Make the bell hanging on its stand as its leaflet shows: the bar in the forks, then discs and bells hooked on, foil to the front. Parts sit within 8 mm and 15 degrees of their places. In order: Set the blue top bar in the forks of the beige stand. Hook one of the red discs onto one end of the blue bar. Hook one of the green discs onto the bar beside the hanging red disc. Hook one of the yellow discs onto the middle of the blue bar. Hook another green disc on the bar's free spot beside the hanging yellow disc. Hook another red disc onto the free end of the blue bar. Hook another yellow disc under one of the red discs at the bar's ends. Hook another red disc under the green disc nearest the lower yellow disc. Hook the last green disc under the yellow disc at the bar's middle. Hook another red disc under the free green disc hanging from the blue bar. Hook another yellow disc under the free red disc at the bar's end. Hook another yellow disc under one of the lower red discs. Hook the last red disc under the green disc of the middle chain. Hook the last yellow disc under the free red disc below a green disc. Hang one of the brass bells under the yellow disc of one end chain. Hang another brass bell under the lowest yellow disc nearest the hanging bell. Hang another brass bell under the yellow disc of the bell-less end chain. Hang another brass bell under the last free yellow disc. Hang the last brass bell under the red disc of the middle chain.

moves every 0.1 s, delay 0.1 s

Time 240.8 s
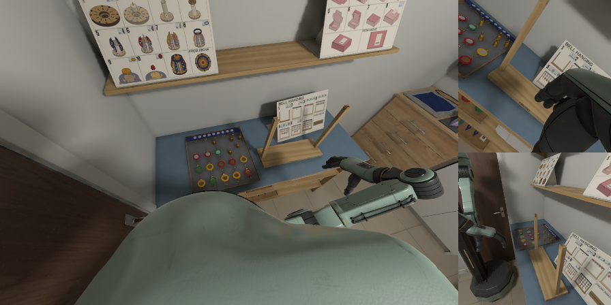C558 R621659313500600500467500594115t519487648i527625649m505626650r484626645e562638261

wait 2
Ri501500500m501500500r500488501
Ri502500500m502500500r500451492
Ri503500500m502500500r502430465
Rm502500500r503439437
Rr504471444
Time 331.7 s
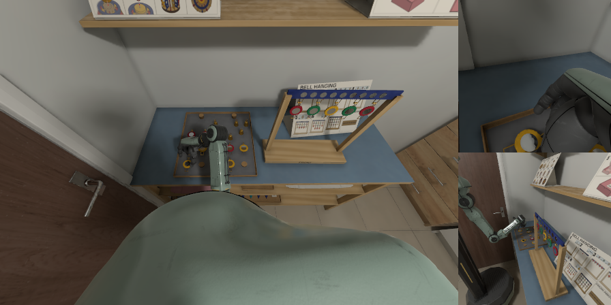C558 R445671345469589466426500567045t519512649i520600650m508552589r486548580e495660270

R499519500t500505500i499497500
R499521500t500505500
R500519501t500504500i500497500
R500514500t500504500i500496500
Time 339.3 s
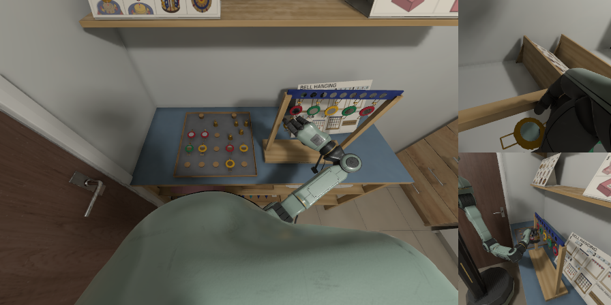C558 R570628364471533590427432501045t519512649i519600650m508552589r486548579e543649268

R492502480497499500500
R481505477492498500500
R469509480488498500500
R458512487485498500500
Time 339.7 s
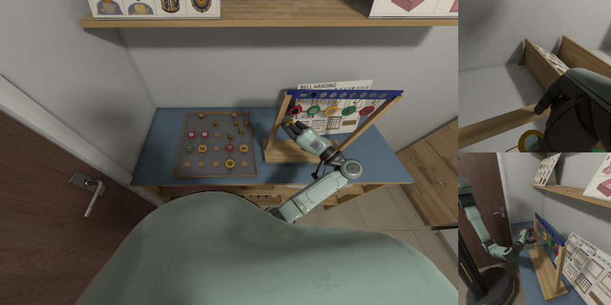C558 R564630355470540586427432506045t519512649i519600650m508552590r486548580e536654263

R453513495484498499500
R452513502484498499500
R451513508484498499500
R452512513485498499500
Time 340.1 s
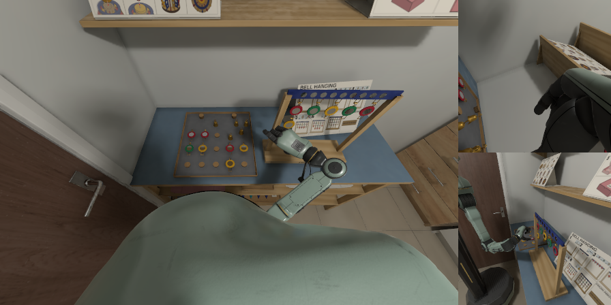C558 R543637353469561573425437520045t519512649i519600650m508552590r486548580e525658262

R453512517485499500500
R453512519485499500500
R453512519486498499500
R454512520486498499500
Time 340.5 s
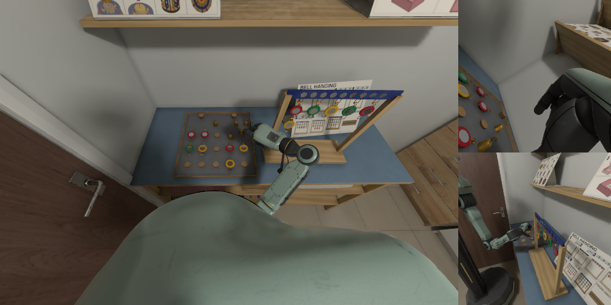C558 R522643359469576556424444533045t519512649i519600650m508552590r486548580e518659265

R454512521486499500500
R454512522485499500500
R454512522485499499500
R454512522485499499500
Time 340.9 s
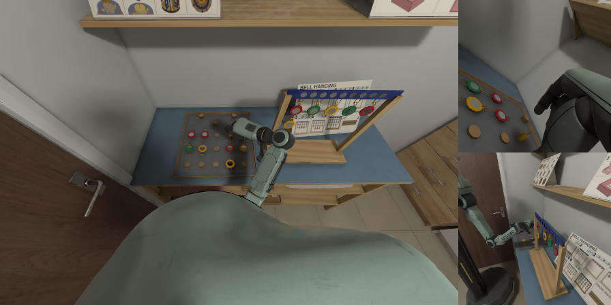C558 R500650369469589534422456545045t519512649i519600650m508552590r486548580e513657273

R454512523485498499500
R454512524485498499500
R454513525484499499500
R455514526484499499500
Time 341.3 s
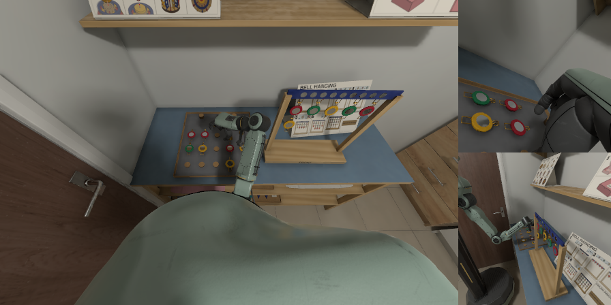C558 R482655376471595514421468551045t519512649i519600650m508552590r486548580e507653286

R456514527484498500500
R458513528484498500500
R460513527485498499500
R463512524487499499500
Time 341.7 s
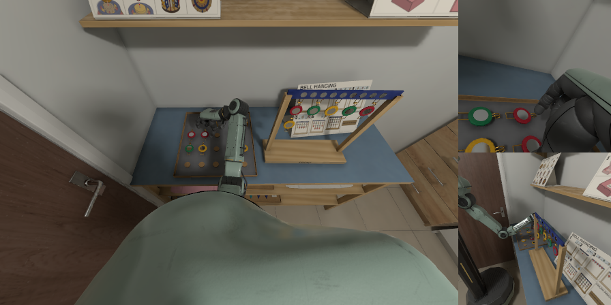C558 R463662387472595488419483556045t519512649i519600650m508552590r486548580e500642303

R466512521488499500500
R470512517489500500500
R472512514490501499500
R478511510492501499500
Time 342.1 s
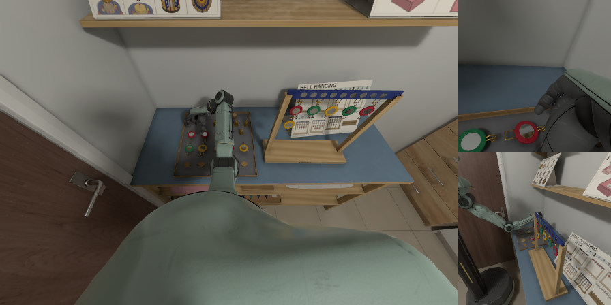C558 R449667394473591469418495557045t519512649i519600650m508552590r486548580e494631315

R486509506495500499500
R493506503498500500500
hold
hold
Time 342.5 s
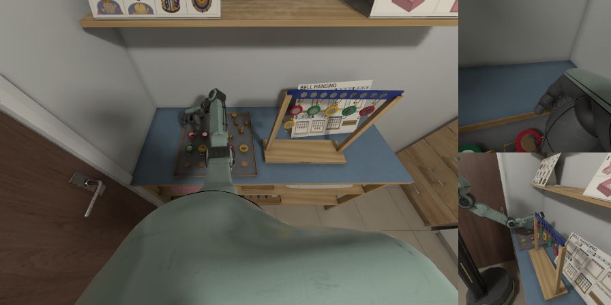C558 R443671396474589462418500557045t519512649i519600650m508552590r486548580e492627318

R500499500
R500501500t500502500i500498500
R500509500t500505500i500495500
R500518500t500505500i500495500
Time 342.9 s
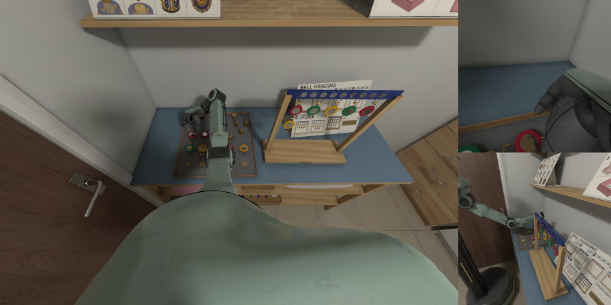C558 R443671396474589463418500557044t519513649i519599650m508552590r486548580e492627318

R500521500t500505500i500495500
R500519501t500504500i500495500
R500514500t500504500i500495500
R500508500t500504500i500495500
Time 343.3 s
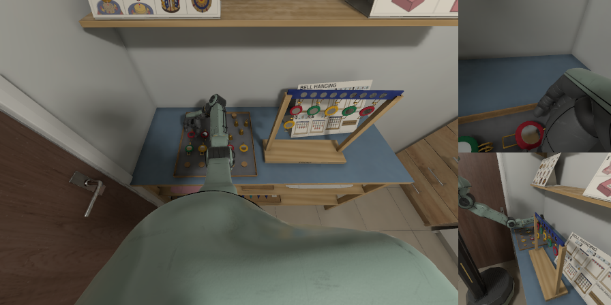C558 R443680396474589462418500557035t519519649i519593650m508552590r486548580e492627318

Rt500504500i500495500
R500501500t500504500i500495500
Rt500504500i500495500
Rt500501500i500498500
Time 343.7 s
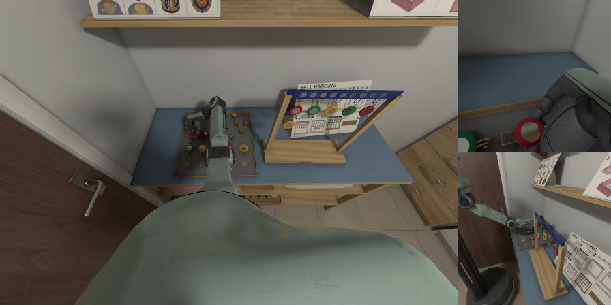C558 R443681396474589463418500557030t520522649i519588650m508552589r486548580e492627319

R499501500t500506499i501494499m500500498r500500498
Rt500510498i501490498m500500496r500500496
R500500500t500512498i501490498
R501490499t500513498i501489498m500500496r500500496
R503480499501500500500m500500496r500500497
R512479495504500500500m500500496r500500497
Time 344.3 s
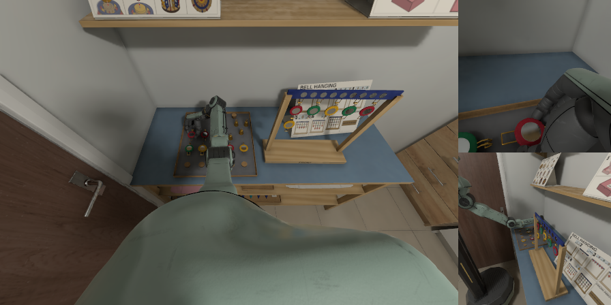C558 R444678396474589463418500557027t520523648i520587650m508552585r486548575e492628317

R523483489507499501500m500500496r500501497
R529485485509499501500
R531486482510499500500m500500496r500501497
R531487479511499500500
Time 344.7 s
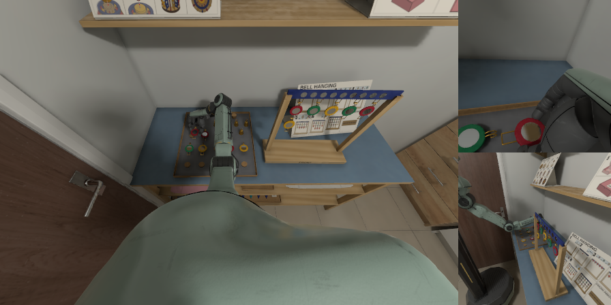C558 R455670391474594476418491556027t519523648i519587650m508552580r486549571e498639307

R533487476512499500500m500501497r500501497
R536486473512500499500
R539485471512500499500
R542485471513500500500m500501499r500501499
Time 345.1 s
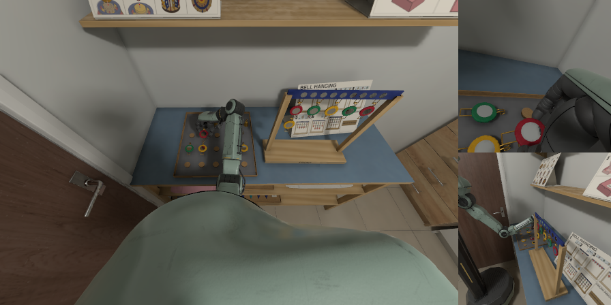C558 R469664382474596493418482554028t519523648i519587650m508553577r486550569e504649293

R544485471514500500500
R545485472513500500500
R546485473513499500500
R547486474513499500500
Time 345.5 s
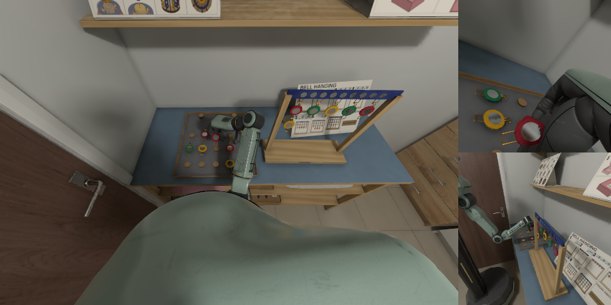C558 R489657370474596515418470550028t519523648i519587650m508554576r486551568e510656279

R548486475512500500500
R548487476512499500500
R549487477513499500500
R549487478513499500500
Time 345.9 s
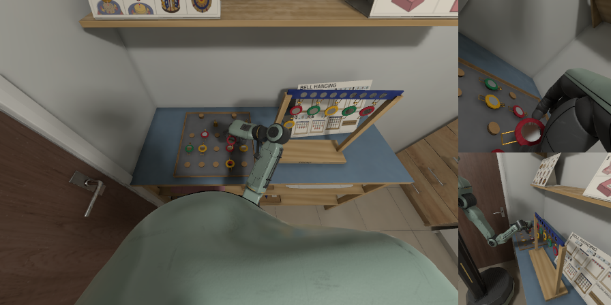C558 R510651360474590534418461542028t519523648i519587650m508554576r486551568e517658270

R549487479513500500500
R550486479513500499500
R550486480513500499500
R551486483514500500500
